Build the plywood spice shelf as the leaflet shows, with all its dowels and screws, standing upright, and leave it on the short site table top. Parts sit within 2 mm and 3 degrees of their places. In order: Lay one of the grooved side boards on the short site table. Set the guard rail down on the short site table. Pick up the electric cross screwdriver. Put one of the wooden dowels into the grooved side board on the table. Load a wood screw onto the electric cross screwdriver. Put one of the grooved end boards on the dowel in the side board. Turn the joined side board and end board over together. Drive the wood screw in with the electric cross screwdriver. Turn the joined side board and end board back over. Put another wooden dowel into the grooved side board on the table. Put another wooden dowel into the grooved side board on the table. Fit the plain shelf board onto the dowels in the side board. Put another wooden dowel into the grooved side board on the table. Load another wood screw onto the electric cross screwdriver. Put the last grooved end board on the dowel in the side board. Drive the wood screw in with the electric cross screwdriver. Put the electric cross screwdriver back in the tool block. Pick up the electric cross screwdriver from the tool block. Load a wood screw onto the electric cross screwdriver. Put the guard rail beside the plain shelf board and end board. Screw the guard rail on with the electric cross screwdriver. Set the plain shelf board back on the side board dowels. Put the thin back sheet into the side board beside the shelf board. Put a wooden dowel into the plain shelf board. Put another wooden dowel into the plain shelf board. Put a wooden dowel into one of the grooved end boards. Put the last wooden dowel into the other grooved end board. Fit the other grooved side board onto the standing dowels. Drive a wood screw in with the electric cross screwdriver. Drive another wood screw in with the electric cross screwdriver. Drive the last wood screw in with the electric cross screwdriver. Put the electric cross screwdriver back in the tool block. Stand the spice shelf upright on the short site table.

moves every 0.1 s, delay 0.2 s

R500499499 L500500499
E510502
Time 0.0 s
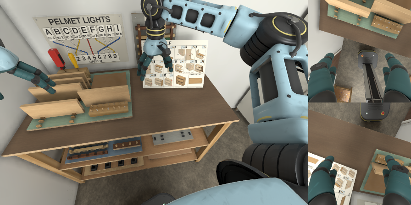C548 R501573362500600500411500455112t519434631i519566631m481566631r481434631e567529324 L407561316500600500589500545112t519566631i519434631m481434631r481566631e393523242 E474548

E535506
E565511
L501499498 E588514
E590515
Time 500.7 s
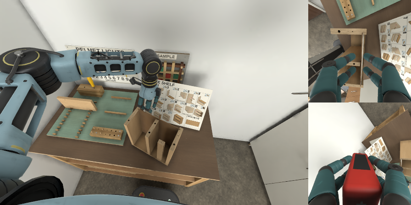C552 R609547297508578562428547449033t519477630i519526630m481524630r481475631e625559213 L493615336495600492547509588017t519516631i519483631m481484631r481516631e425548311 E508552

B478545502
B479543502
B483536501
B489522501
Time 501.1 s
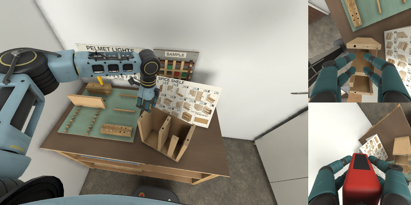C552 R608546296508578563428548449033t519477630i519526630m481524630r481475631e629559215 L493614336495600492547509588017t519516631i519483631m481484631r481516631e427548312 E508552

hold
hold
hold
hold
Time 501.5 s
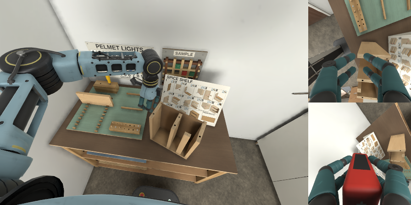C552 R611546297508578562428548450033t519477630i519526630m481524630r481475631e628559214 L495615336495600492547509588017t519516631i519483631m481484631r481516631e429548312 E508552

hold
hold
hold
hold
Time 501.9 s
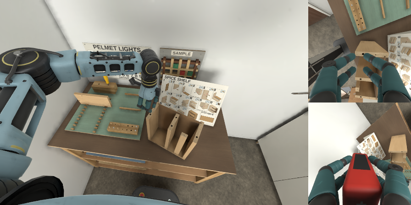C552 R609547296508578562428548450033t519477630i519526630m481524630r481475631e625559213 L493615336495600492547509588017t519516631i519483631m481484631r481516631e425548311 E508552

hold
hold
hold
hold
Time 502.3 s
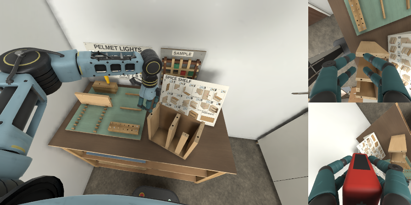C552 R610547297508578562428548449033t519477630i519526630m481524630r481475631e626559214 L494615336495600492547509588017t519516631i519483631m481484631r481516631e426548311 E508552

L489507500501496497500
L482517502501490495500i500501500
L472531505502483491500
R499499499 L463540507503478488500
